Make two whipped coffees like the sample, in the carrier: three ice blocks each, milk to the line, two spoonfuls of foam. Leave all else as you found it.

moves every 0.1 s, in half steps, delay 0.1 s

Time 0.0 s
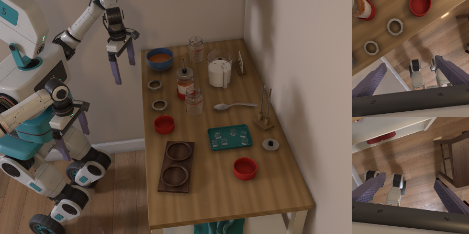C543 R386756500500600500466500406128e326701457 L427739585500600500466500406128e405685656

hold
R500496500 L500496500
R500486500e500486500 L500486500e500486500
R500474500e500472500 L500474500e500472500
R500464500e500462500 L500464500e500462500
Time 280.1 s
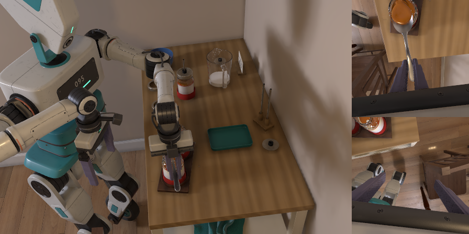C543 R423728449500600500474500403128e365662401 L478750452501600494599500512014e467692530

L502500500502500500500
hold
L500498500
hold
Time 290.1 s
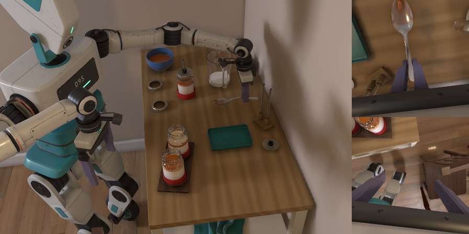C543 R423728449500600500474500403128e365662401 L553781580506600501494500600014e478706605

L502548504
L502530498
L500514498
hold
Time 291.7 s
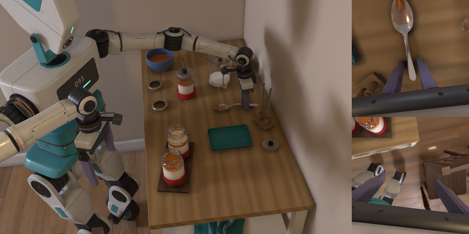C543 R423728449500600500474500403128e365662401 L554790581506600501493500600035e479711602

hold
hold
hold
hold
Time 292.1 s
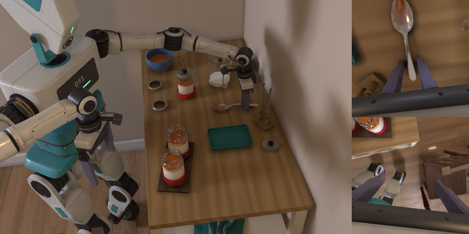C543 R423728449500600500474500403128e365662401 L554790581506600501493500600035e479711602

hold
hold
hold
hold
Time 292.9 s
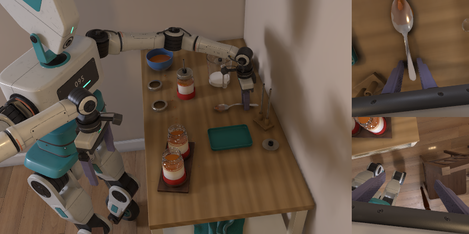C543 R423728449500600500474500403128e365662401 L554790581506600501493500600035e479711602

hold
hold
hold
hold
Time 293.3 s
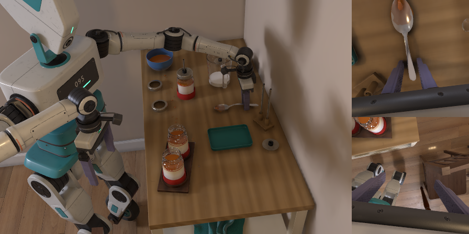C543 R423728449500600500474500403128e365662401 L554790581506600501493500600035e479711602

hold
hold
hold
hold
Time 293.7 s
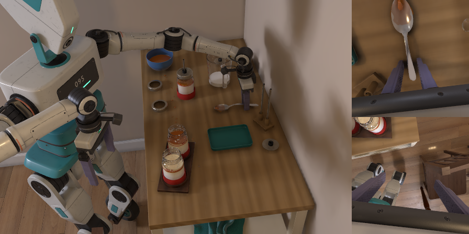C543 R423728449500600500474500403128e365662401 L554790581506600501493500600035e479711602

hold
hold
hold
hold
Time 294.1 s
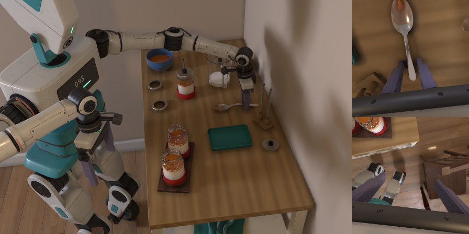C543 R423728449500600500474500403128e365662401 L554790581506600501493500600035e479711602

hold
hold
hold
hold
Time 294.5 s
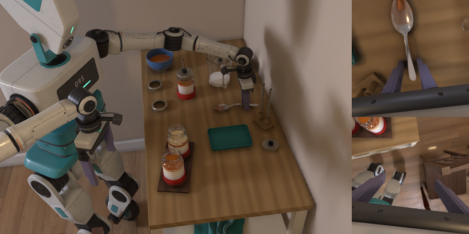C543 R423728449500600500474500403128e365662401 L554790581506600501493500600035e479711602

hold
hold
hold
hold
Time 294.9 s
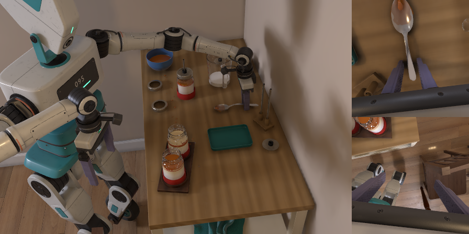C543 R423728449500600500474500403128e365662401 L554790581506600501493500600035e479711602

hold
hold
hold
hold
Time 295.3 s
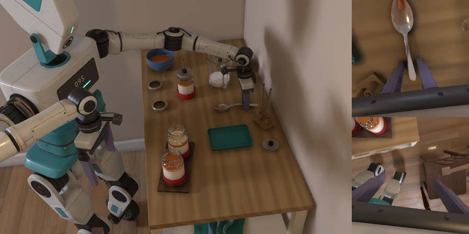C543 R423728449500600500474500403128e365662401 L554790581506600501493500600035e479711602

hold
hold
hold
hold
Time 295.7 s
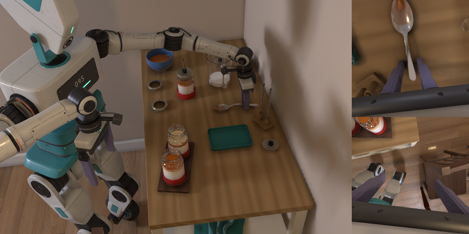C543 R423728449500600500474500403128e365662401 L554790581506600501493500600035e479711602

hold
hold
hold
hold
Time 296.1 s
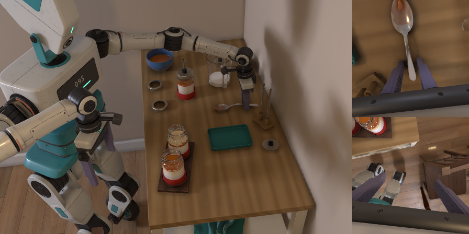C543 R423728449500600500474500403128e365662401 L554790581506600501493500600035e479711602

hold
hold
hold
hold
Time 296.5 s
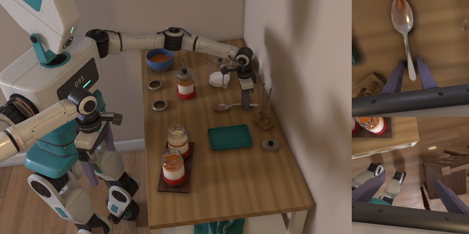C543 R423728449500600500474500403128e365662401 L554790581506600501493500600035e479711602

L500482500
L500460502
L497436512500508500500
L491424525500520502500
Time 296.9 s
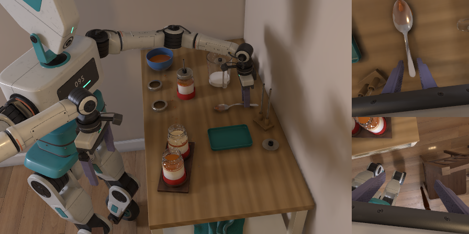C543 R423728449500600500474500403128e365662401 L554784581506600501494500600035e479709603

L488428537500528504500
L487438546500534504500
L485446548501536506500
L483448550501536506500
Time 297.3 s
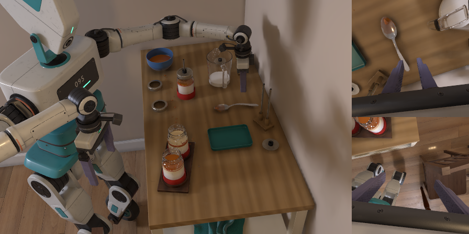C543 R423728449500600500474500403128e365662401 L551769590504600500517499599035e477702611

L485448550501536506500
L487448550503536506500
L487452548502536504500
L485458550502536504500
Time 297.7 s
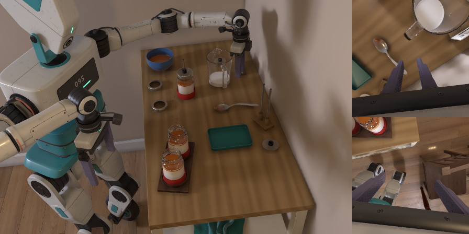C543 R423728449500600500474500403128e365662401 L548757600500600500544500590035e475698615

L485466550504536504500
L485474550504536504500
L485482550505536506500
L487488550505536506500
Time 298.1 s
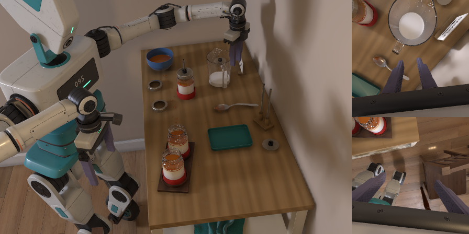C543 R423728449500600500474500403128e365662401 L545750612498600503567499574035e472694619

L487494550504536504500
L487498550504536502500
L487500550504536502500
L487500550504536504500
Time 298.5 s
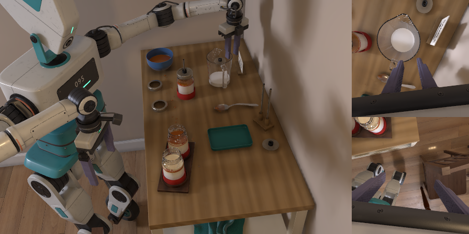C543 R423728449500600500474500403128e365662401 L542749623497600506585499553035e470693623

L487500552504536504500
L487500550504536502500
L487498550506536501500
L487498550506536501500
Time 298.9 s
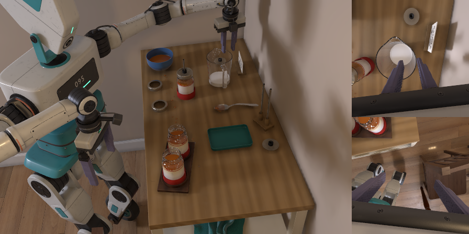C543 R423728449500600500474500403128e365662401 L538749635498599511597500524035e466693628

L489500549504536502500
L489502551504536500500
L489504551506536499500
L487510550506536499500
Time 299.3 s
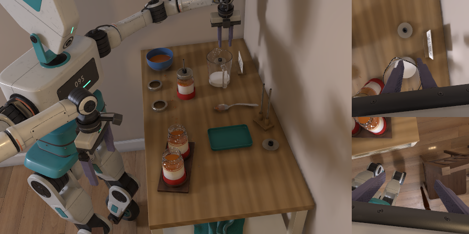C543 R423728449500600500474500403128e365662401 L536749645501599514600499500035e462694632

L489522549506536499500
L489534549504536500500
L489552549504536500500
L489566549506536499500
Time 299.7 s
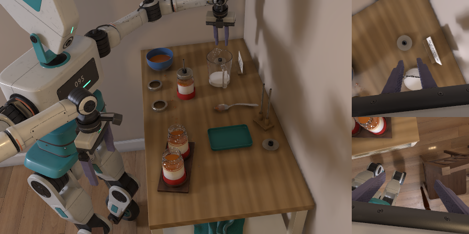C543 R423728449500600500474500403128e365662401 L534755656506598517596499472035e456695638

L491576547506536497500
L491578545504534498500
L492564537502526498500
L494542525502518498500
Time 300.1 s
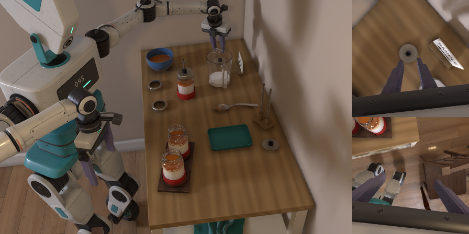C543 R423728449500600500474500403128e365662401 L531772667511598519585500448035e450697642

L499518510
L500504502500502500500
hold
hold
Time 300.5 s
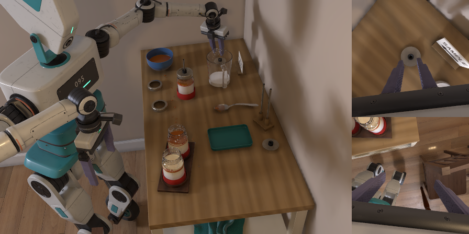C543 R423728449500600500474500403128e365662401 L531775669513597518582500443035e449697643

hold
hold
L502510502500500500506
L507524505
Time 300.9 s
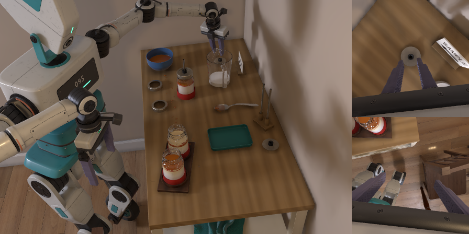C543 R423728449500600500474500403128e365662401 L531776669513597518582500443035e449697643

L509544509
L511554511
L509546509500502500500
L505530508e517506486
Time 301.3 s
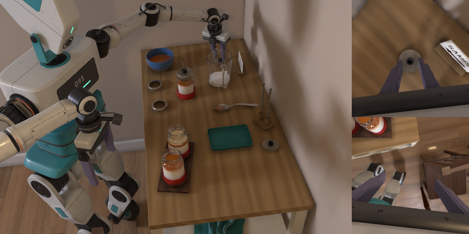C543 R423728449500600500474500403128e365662401 L533785671513597518582500443041e454700640

L500514504
hold
hold
hold
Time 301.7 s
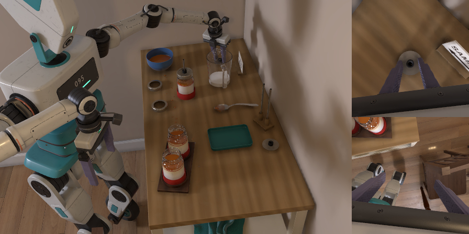C543 R423728449500600500474500403128e365662401 L533788671513597518582500442041e456701638

hold
L500500500500500500460
hold
hold
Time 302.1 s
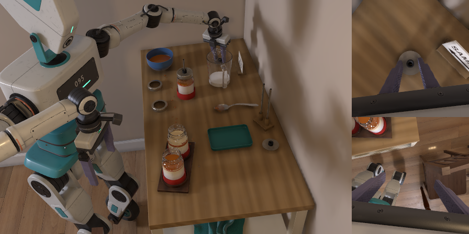C543 R423728449500600500474500403128e365662401 L533788671513597518582500442041e456701638

hold
hold
hold
hold
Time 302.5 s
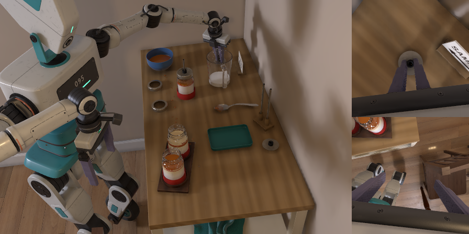C543 R423728449500600500474500403128e365662401 L533788671513597518582500442018e456701638

hold
hold
hold
hold
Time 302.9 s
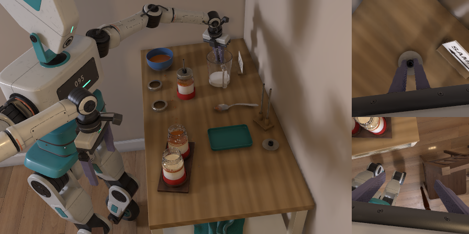C543 R423728449500600500474500403128e365662401 L533788671513597518582500442018e456701638

L500480500
L500458498
L497428488500502500500
L494406477500506500500
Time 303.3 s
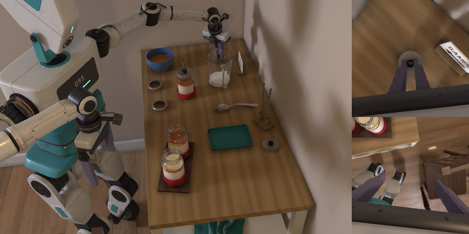C543 R423728449500600500474500403128e365662401 L533782671513597518581500442018e454700639

L489398469500510500500
L486400461500510502500
L485404453500512502500
L482410444500516502500
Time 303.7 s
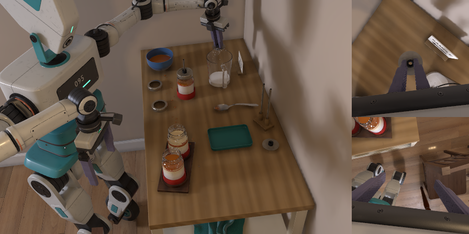C543 R423728449500600500474500403128e366662401 L531759663515597518577500436018e447695644

L476432426498522500500
L471454409498526500500
L467476399498528502500
L465490393498530502500e485504510
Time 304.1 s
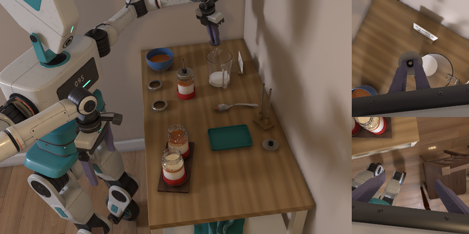C543 R423728449500600500474500403128e366662401 L525745646518597515565500424018e441694648

L465496391498532502500e491506507
L465498391498532502500e498502502
L465498391498530502500e504500500
L462498389498530502500e512500497
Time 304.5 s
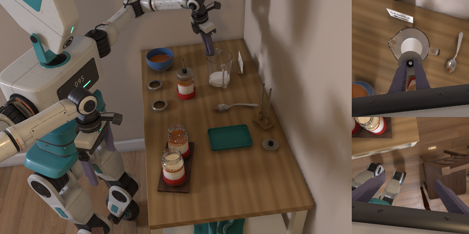C543 R423728449500600500474500403128e365662401 L517744623521597511546501411018e438694649

L462498389498532502500e517500492
L465496391498532502500
L465496393498530502500
L463498391498530502500
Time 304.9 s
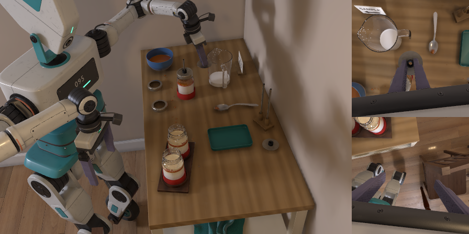C543 R423728449500600500474500403128e365662401 L509743599522597506524501403018e442694647

L463496391498530502500
L463494393498530500500
L465494393498530500500e548490461
L465496393498530502500
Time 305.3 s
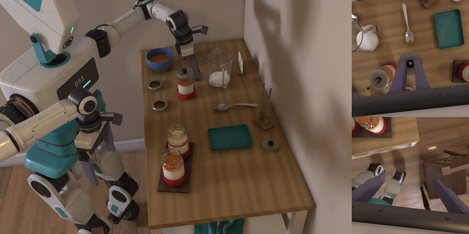C543 R423728449500600500474500403128e365662401 L501742576523597501501500400018e451694641

L463494393500530502500
L463496395500532500500
L463496395498532500500
L463494395498530500500e553484428
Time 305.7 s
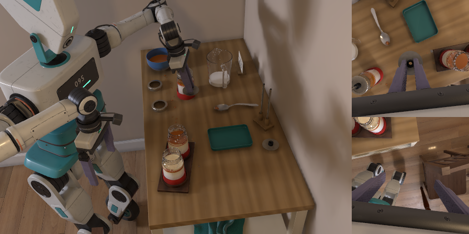C543 R423728449500600500474500403128e366662401 L493741552522597496477501403018e465691629

L463494393498530500500
L465494393498530500500
L465494395498530500500
L466494401498528500500
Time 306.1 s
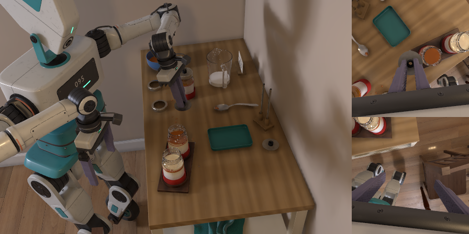C543 R423728449500600500474500403128e365662401 L485739528520597490456500410018e477689611

L472496422498522500500
L481498450498514500500
L492498477498508500500
hold
